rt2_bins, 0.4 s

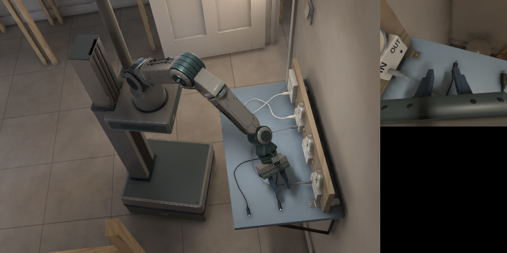R 659 -377 69, 41 -55 -72, -80 -59 0, 36. Camera 632 -1037 1503, -21 52 -83, 97 17 -14

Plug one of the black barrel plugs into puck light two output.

0 121 118 113 129 129 82 172
